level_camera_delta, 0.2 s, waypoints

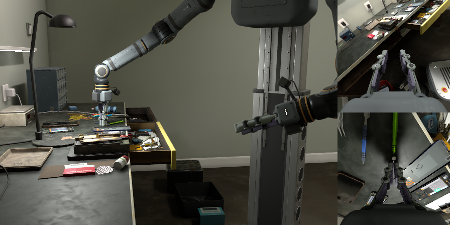R -294 300 1461, -1 100 0, 78 0 -63, 1. L 204 192 864, -83 37 42, 54 31 78, 32. Camera 1081, 0 17 99, 100 0 0

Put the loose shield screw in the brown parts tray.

R496498496500500500499 L499499499500500500500
